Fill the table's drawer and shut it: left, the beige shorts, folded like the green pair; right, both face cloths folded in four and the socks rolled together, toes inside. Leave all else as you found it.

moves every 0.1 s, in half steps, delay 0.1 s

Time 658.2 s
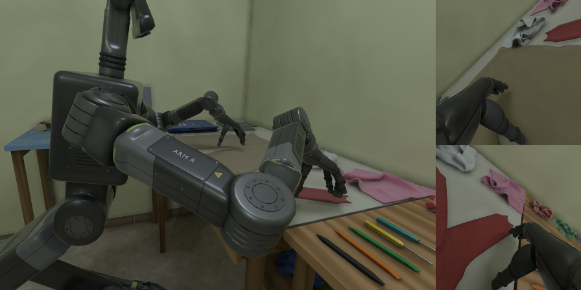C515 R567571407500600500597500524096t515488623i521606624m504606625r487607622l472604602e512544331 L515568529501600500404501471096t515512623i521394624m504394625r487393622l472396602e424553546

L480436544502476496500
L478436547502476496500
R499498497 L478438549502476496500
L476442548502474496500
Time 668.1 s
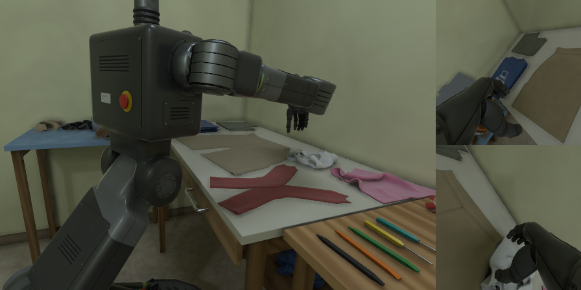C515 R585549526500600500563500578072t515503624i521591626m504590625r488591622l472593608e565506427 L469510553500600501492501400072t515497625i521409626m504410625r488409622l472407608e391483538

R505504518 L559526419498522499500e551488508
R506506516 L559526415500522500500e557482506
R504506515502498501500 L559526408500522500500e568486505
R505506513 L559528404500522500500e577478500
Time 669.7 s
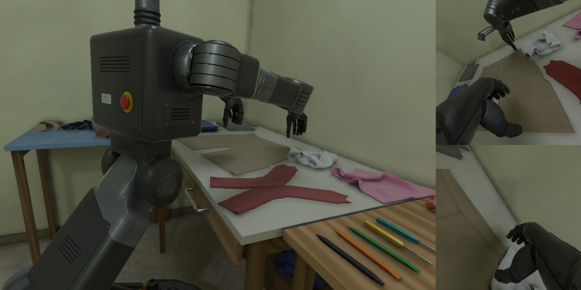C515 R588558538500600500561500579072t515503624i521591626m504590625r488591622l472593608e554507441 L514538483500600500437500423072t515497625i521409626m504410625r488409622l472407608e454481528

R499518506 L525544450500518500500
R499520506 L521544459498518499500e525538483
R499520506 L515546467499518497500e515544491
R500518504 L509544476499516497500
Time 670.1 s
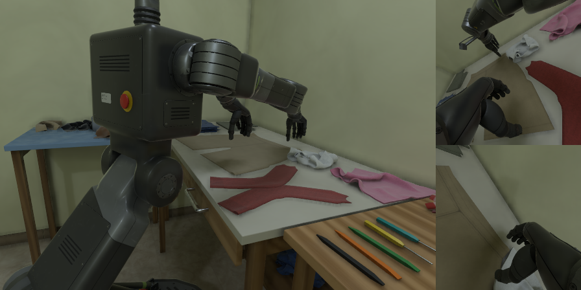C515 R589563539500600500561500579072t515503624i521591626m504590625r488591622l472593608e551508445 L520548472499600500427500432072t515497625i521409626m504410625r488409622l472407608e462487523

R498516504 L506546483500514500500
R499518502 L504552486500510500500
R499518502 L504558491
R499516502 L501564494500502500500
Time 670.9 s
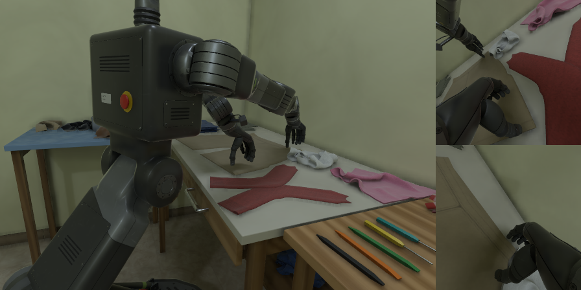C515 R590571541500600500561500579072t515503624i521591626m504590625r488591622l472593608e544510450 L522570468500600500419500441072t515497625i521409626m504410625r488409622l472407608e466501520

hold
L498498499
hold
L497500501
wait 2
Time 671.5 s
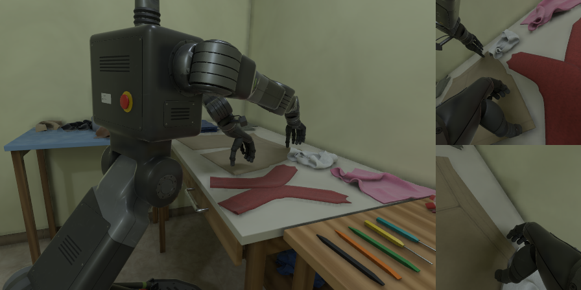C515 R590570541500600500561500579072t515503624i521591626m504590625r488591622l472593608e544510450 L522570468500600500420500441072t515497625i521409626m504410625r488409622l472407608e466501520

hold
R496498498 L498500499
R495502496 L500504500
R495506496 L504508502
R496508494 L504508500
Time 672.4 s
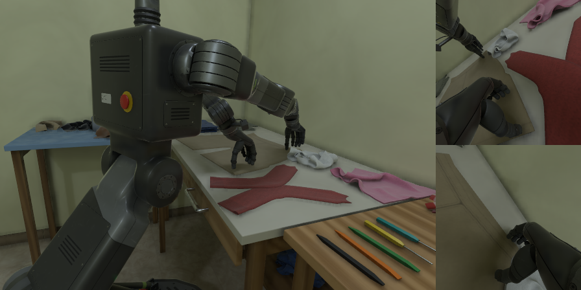C515 R589574540500600500561500579072t515503624i521591626m504590625r488591622l472593608e544511450 L523573468500600500420500441072t515497625i521409626m504410625r488409622l472407608e466503519

R495506496 L504506500
hold
hold
L498498499
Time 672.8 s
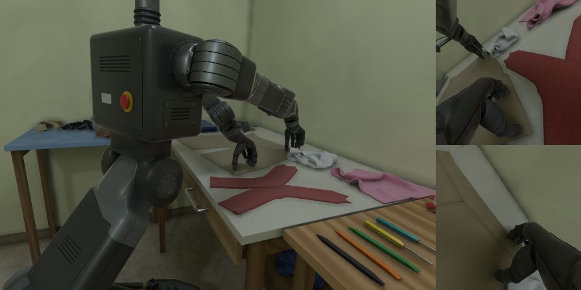C515 R589575540500600500561500579072t515503624i521591626m504590625r488591622l472593608e544512449 L524575468500600500419500441072t515497625i521409626m504410625r488409622l472407608e466504519

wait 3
R497498497 L498500499
R497502497 L498504499
R497504497 L498506499
R496504498 L498504499
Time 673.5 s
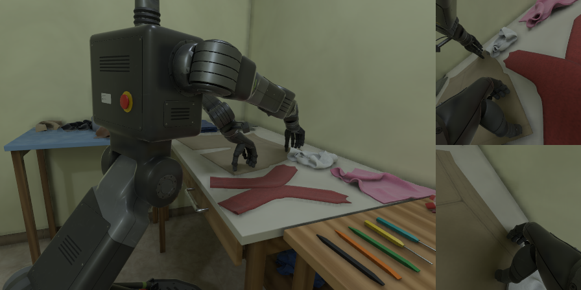C515 R589576540500600500561500579072t515503624i521591626m504590625r488591622l472593608e544513449 L524576468500600500419500441072t515497625i521409626m504410625r488409622l472407608e466504519

R496504498 L498504499
R496504498 L498504499
R499504497 L498506499
R497504497 L498504499
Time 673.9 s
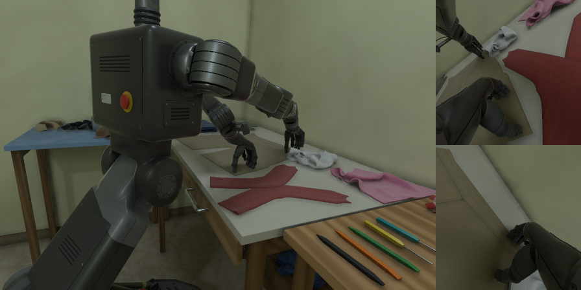C515 R589577540500600500561500579072t515503624i521591626m504590625r488591622l472593608e543513450 L524577468500600500419500441072t515497625i521409626m504410625r488409622l472407608e466505518

R497504497 L498504499
R497506497i500500499m500501500 L498506499
hold
R497504497
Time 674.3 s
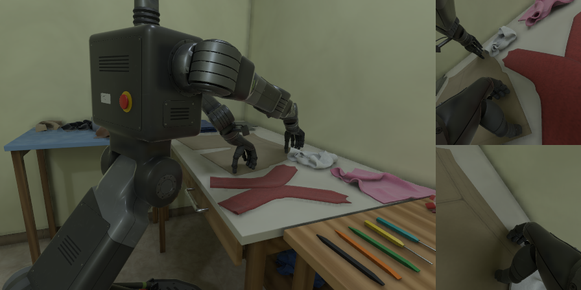C515 R589577540501600501561499579072t515503624i521590625m504590625r488591622l472593608e541513451 L524577468500600500420500441072t515497625i521409626m504409625r488409622l472407608e466506518

Lt500501499i500500499
hold
Rt500503501i500496501m500499501r500499500l500499501 Lt500499500i500501500m500502501r500502500l500502501
Rt500507501i500493501m500495501r500495500l500495501 Lt500493500i500506500m500505500r500505500l500505501
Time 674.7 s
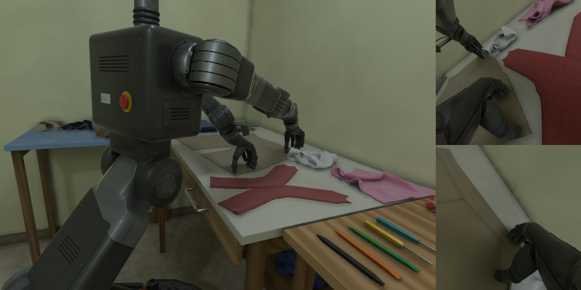C515 R589577540501600501561499579072t515503624i521590625m504590625r488591622l473593608e541513452 L525577468500600500420500441073t515497624i521409625m504410625r488409622l472407608e466506518

Rt500506500l500496501 Li500507500r500505500
R496506494t500504500m500495500r500495500l500493501 L499504502i500506500m500505500r500505500l500505500
R495506491t500503500i500496500m500495500r500495500l500494500 L501504503t500494500i500506500m500505500r500505500l500505500
R493506490t500504500m500495500r500495500 L501504503500500500500t500494500i500506500m500505500r500505500l500505500
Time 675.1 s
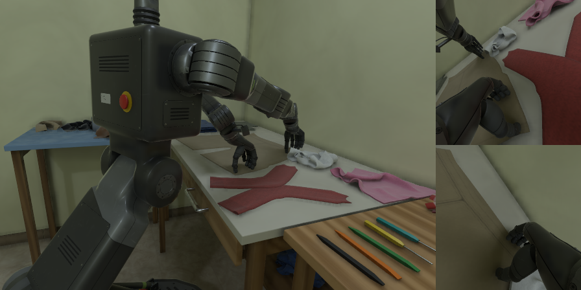C515 R589577540501600501561499579064t515507624i521585626m504585625r488585622l473585610e541513451 L525577468500600500419500441064t515493624i521415625m504413625r488415622l472414609e466506518

R493506490t500504500i500496500m500495500r500495500l500496500 L501504503t500494500i500505500m500505500r500505500l500505500
R493506490t500504500i500496500m500495500r500495500l500495500 L501504503t501495500i500506500m500505500r500505500l500505500
R496506489t500504500i500495500m500495500r500495500l500495500 L503504503t501494500r500505500l500505500
R496506489t501505500m500495500r500495500l500496500 L503504503i500505500m500505500r500505500l500505500
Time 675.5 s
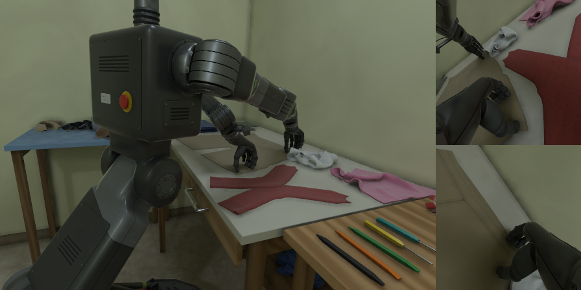C515 R588577539501600501561499579056t515510624i521582626m504580625r488579622l473578609e545514448 L526577469500600500420501441055t514489624i521420625m504418625r488421622l472421609e466506519

R495506491t500505500i500495500m500495500r500495500l500495500 L503504503t500495500i500505500r500505500l500505500
R493506490t500505500i500495500m500495500r500495500l500495500 Lt500495500i500505500m500504500r500505500l500505500
R493506490t500505500i500495500m500495500r500495500l500495500 L501504503m500504500r500505500l500505500
R494508489t500505500i500494500m500495500r500495500l500495500 L503504503t501495500i500505500m500504500r500505500l500505500
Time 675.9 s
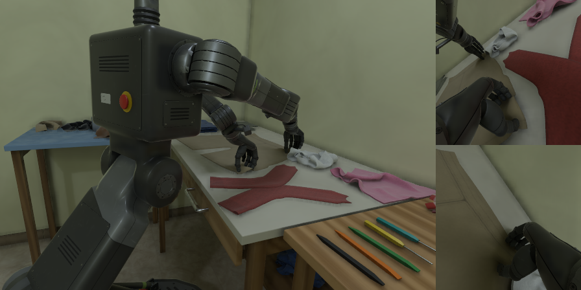C515 R587577539501600501561499579046t515515624i521577626m504575625r488573622l472572609e547515445 L526577469500600500419500441047t514485624i521424625m504422625r488428622l472428609e466506519

Rt500505500i500494500m500495500r500495500l500495500 L503504503m500504500r500505500l500505500
R496508489t500505500i500494500m500495500r500495500l500495500 L503504503t501495500i500504500m500504500r500505500l500505500
R495508491t500505500i500494500m500496500r500495500l500495500 L503504503i500504500m500504500r500505500l500505500
R495508491t500506500i500494500m500495500r500495500l500495500 L503502503t500496500i500504500m500504500r500505500l501505500
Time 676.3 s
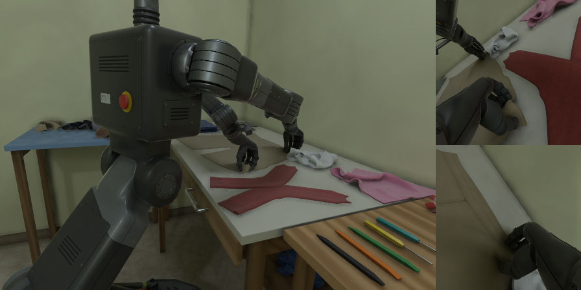C515 R586577538501600501561499579036t515519625i521572626m504569625r488566622l472566609e549515443 L527577470500600500419500441039t515482624i521428625m504427625r488434622l472434609e466506519

R495508491t500506500i500493500r500495500l500495500 L503504503t500495500i500504500m500504500r500505500l501505500
R496506489t500507499i500493499m500496500r500495500l500495500 L503504503i500504500m500504500r500505500l500505500
R494508489t500507499i500493499m500496500r500495500l500495500 L501504503t501495500i500504500m500504500r500505500l500505500
R495508491t500507500i500493500m500496501r500495500l500494500 L501504503t501495500i500504500m500504500r500505500l500505500
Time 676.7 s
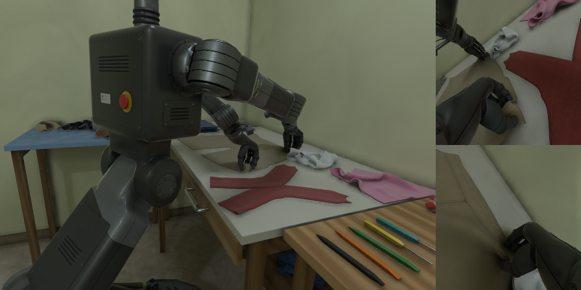C515 R586577537500600501561499579025t515524624i521565626m504564625r488560622l472560609e551516442 L528577471500600500419500441031t514479624i521433625m504432625r488440622l472441609e466506519

R495506491i500495500m500496500r500494500l500494500 L503504503t501495500i500505500m500504500r500505500l500505500
R495506491t500506500i500494500m500496500r500494500l501494500 L503504503t500495500i500505500m500504500r500505500l500505500
R495508491t500507499i500493499m500495500r500494500l501494500 L503504503t500495500i500505500m500504500r500505500l500505500
R495506491t500507499i500493499m500496500r500494500 L501504503t500495500i500505500m500504500r500505500l500505500
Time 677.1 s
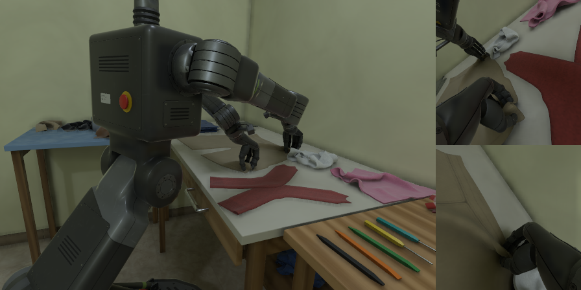C515 R585577536500600501561499579015t515529625i521559626m504559625r488553622l472552610e552516440 L529577472500600500419500441022t515474624i521437625m504437625r488447622l472447609e466506519

R495506491t500507499i500494499m500496500r500495499 L501504503t500494500i500505500m500504500r500506500
Rt500506500i500495500m500496500 Lt500494500i500506500m500504501
R498506495t500506500i500495500m500496501 Lt501494500i500506500m500504501
Rt500507499i500494499m500496500 L498506499t501493500i500507499m500505500
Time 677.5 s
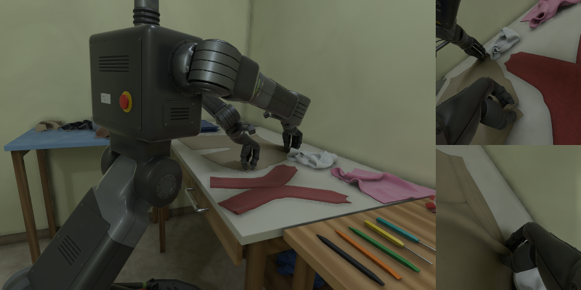C515 R585577535500600501561499579005t515533625i521554626m504553625r488547621l473549609e553516439 L530577472501600500420501441013t514469625i521442626m504441626r488453622l472451609e466506519

Rt500504499i500493498m500495500 Lt501493500i500508499m500506500
Rt500507498i500496499m500498499 L496504498t500492500i500508499m500506500
Rt501520493i499490496m500496497 Lt501497499i500508498m500506499
Rt503532487i498484493m500493496 Li500503499m500507499
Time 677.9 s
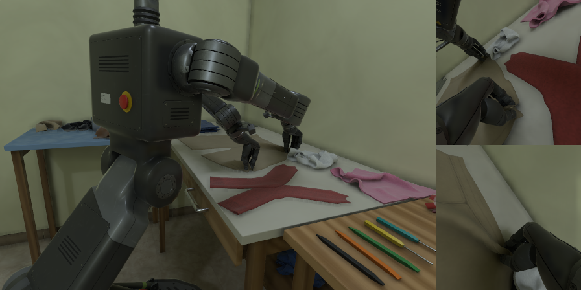C515 R584577535500600501561499579003t515533625i522551626m504551626r488547621l473549609e553516439 L530577472501600500420501441005t514467626i521447626m504446627r488453622l472451609e466505519

Rt504537483i498481491m501491495 Lt501489497i499505498m500503498
Lt502476493i499511496m501505497
Lt504464486i498516493m501507495
Lt505460482i498518491m501510495
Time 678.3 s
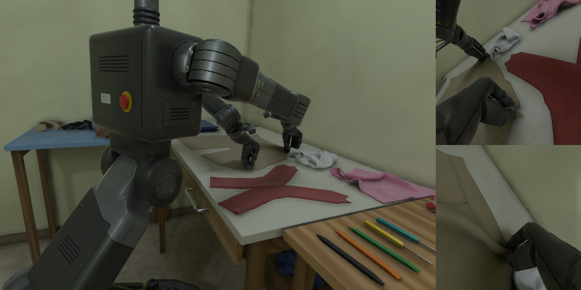C515 R584577535500600501561499579001t515536625i520551626m505552625r488547621l473549609e553516439 L530577472501600500420501441003t514466626i522450626m504448626r488453622l472451609e466505519

hold
Li496520491
hold
hold
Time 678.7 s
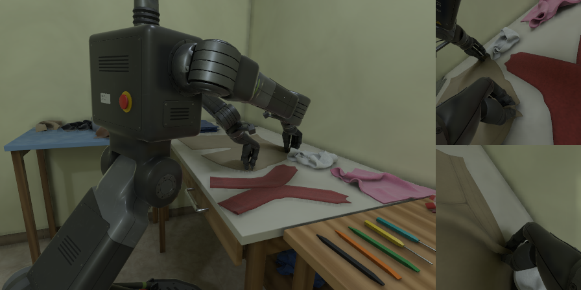C515 R584577535500600501561499579001t515536625i520551626m505552625r488547621l473549609e553516439 L530577472501600500420501441002t515464625i522447626m504447626r487452622l472451609e466505519

R499498497 L493494506
R498490499497502501500 L491480511
R497480503497504501500 L488470517m501511494
R493472506500504500500 L485462518
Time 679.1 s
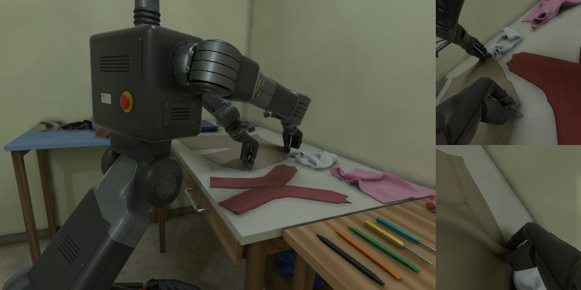C515 R584576535500600499562501579001t515536625i520551626m505552625r488547621l473549609e553516439 L529575474500600500419500441002t515464625i522448626m504447626r487452622l472451609e464504520

R490470507500504500500 L485460519
R492472507500504500500 L484460521e477470522
R491470509500504500500 L485458524e477464521
R491470509 L484456526
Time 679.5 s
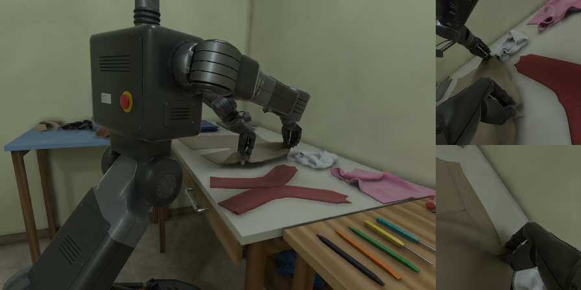C515 R583571537499600499564501577001t515536625i520551626m505552625r488547621l473549609e553513440 L526567478500600500419501441002t515464625i522448626m505447626r487452623l472451609e460499524

R491470511500502500500 L484456526499502502500
R491470511500504500500 L481456527
R490468513500504500500 L480456528500500500500
R490470513500504500500 L480460530
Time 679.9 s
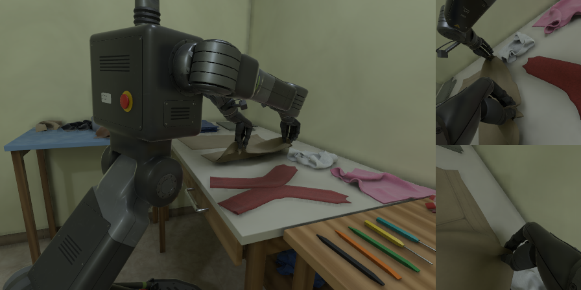C515 R582565539499600499566501575001t515536625i520551626m505552625r488547621l473549609e552510443 L523558484500600500419500441002t515464625i522448626m505447626r487452623l472451609e455493529

R490472513500504500500 L480464530
R490472513500504500500 L481464533e460472521
R489472515501504498500 L478468534e458474520
R488474517 L477470536e457478518
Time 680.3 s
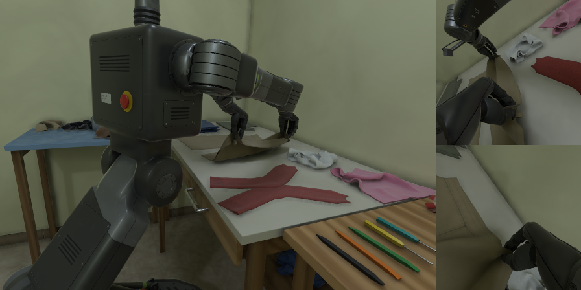C515 R580560542499600499568501573001t515536625i520551626m505552625r488547621l473549609e549507446 L519551491500600500419500441002t515464625i522448626m505447626r487452623l472451609e447488533

R489476515500502500500 L477472536
R488476517500502500500 L479470537
R488480517500504500500 L477476536
R488478517500504500500 L478478534
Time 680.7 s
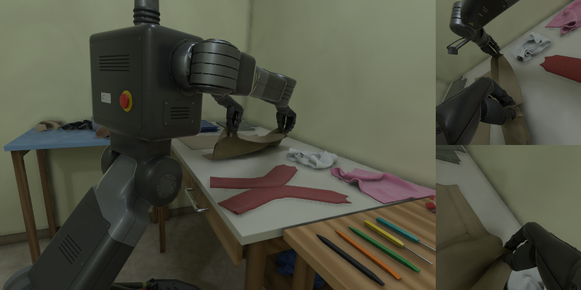C515 R578555546500600499569501572001t515536625i520551626m505552625r488547621l473549609e545504450 L514545499500600500419500441002t515464625i522448626m505447626r487452623l472451609e438484536

R488480517 L478480534
R489482515500502500500 L481480533
R489482515501502498500 L481482533
R489484510501502498500 L483486527e464490506
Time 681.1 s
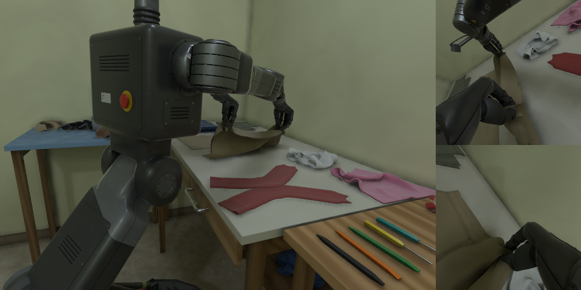C515 R576552550499600499571501571001t515536625i520551626m505552625r488547621l473549609e537500456 L510542506500600500419500441002t515464625i522448626m505447626r487452623l472451609e428482539

L489492515
R497494497
L501498498
hold
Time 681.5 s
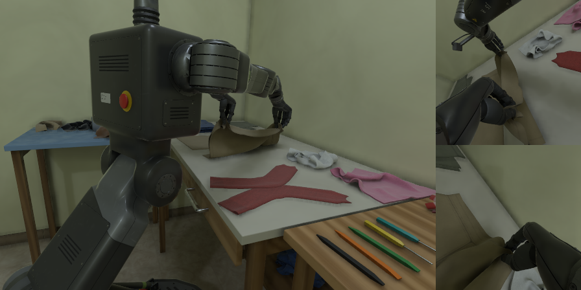C515 R574550552500600499571501570001t515536625i520551626m505552625r488547621l473549609e531497460 L508540509500600500419500441002t515464625i522448626m505447626r487452623l472451609e423481539

hold
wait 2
L500498496
hold
hold
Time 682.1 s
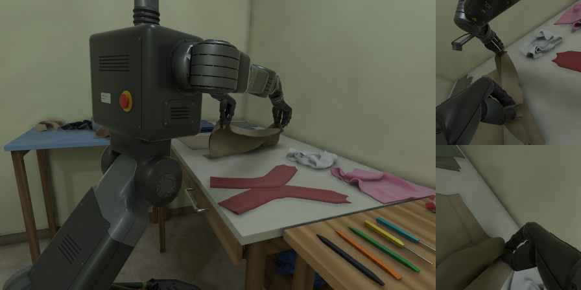C515 R574550552500600499571501570001t515536625i520551626m505552625r488547621l473549609e531497460 L508540509500600500419500441002t515464625i522448626m505447626r487452623l472451609e423481539

hold
B501502500
B504510500
B509523500
B515537500
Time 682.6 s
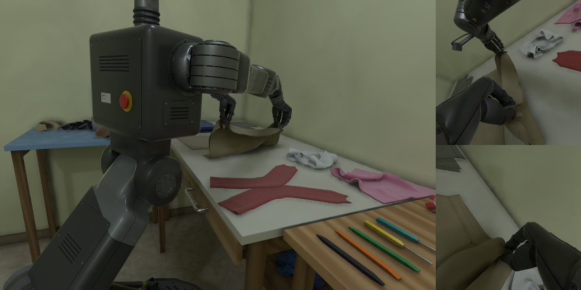C515 R574550553500600500571500570001t515536625i520551626m505552625r488547621l473549609e530497461 L508540510500600500419500441002t515464625i522448626m505447626r487452623l472451609e423481541

B519547501
R491500509 B522554501
B523557501
B523555500
